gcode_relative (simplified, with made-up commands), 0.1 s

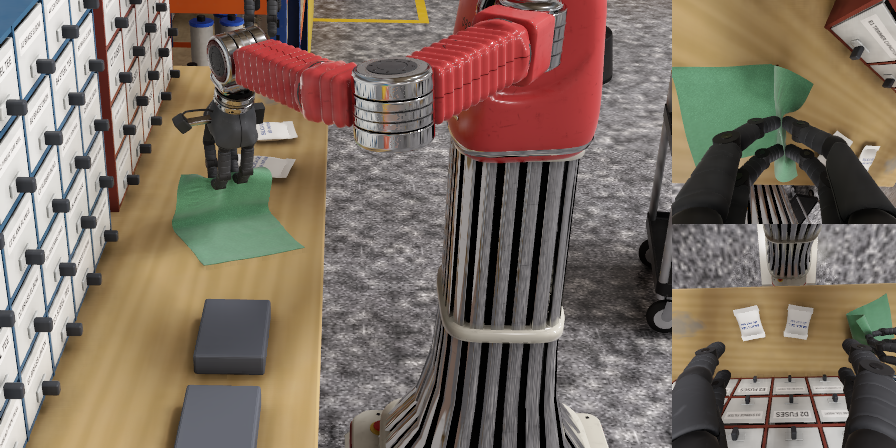R 435 -46 1118, 0 0 -100, 0 100 0, 126, tips 18 -74 147, 18 74 147, -18 74 147, -18 -74 147. L 482 203 938, 14 -33 -93, 37 -86 36, 0, tips 18 4 147, 18 -11 147, -18 -6 147, -18 8 147. Camera 311 1792 1675, 0 -89 -46, -100 -1 2

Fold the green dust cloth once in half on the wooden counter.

T2 G91 G1 X-3.4 Y6.5 Z-0.3 A-1.5 B-0.5 C0.0 S0.0
